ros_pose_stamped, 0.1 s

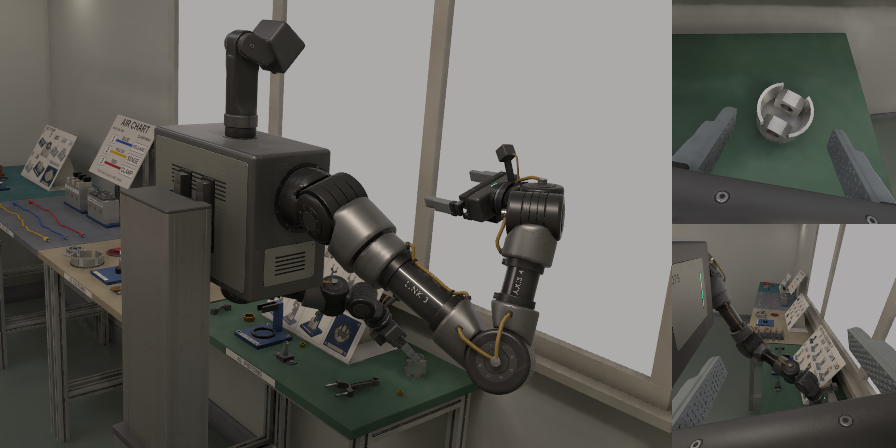R 323 -315 619, 10 99 -7, 94 -7 33, 110. L 626 38 70, 63 -22 -74, -33 -94 0, 83. Base. Camera -778 -1217 920, 64 72 -26, 75 -65 6
right_pose: {position: {x: 0.3228, y: -0.3145, z: 0.6185}, orientation: {x: -0.452, y: -0.575, z: -0.576, w: 0.364}}
right_gripper: {position: 0.1100}
left_pose: {position: {x: 0.6257, y: 0.0384, z: 0.0703}, orientation: {x: 0.921, y: -0.157, z: 0.352, w: 0.060}}
left_gripper: {position: 0.0827}
base: {forward: 0.0000, left: 0.0000, turn_left: 0.000}

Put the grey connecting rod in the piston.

right_pose: {position: {x: 0.3232, y: -0.3148, z: 0.6184}, orientation: {x: -0.452, y: -0.575, z: -0.576, w: 0.365}}
left_pose: {position: {x: 0.6299, y: 0.0372, z: 0.0661}, orientation: {x: 0.921, y: -0.157, z: 0.352, w: 0.060}}
